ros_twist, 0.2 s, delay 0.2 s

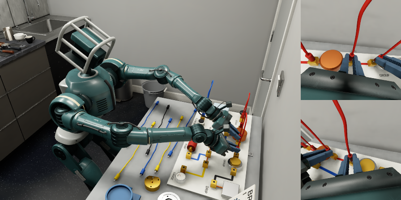R 786 -69 72, 74 42 -52, 49 -87 0, 12. L 787 27 66, 83 -16 -53, -18 -98 1, 12. Base. Camera 749 -945 844, -32 78 -54, 93 37 -2

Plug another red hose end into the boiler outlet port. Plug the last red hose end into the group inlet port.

right_twist: {linear: {x: 0.000, y: 0.000, z: -0.015}, angular: {x: 0.00, y: 0.00, z: 0.00}}
right_gripper: {position: 0.000}
left_twist: {linear: {x: -0.002, y: -0.001, z: -0.014}, angular: {x: 0.00, y: 0.00, z: 0.00}}
left_gripper: {position: 0.000}
cmd_vel: {linear: {x: 0.000, y: 0.000}, angular: {z: 0.00}}
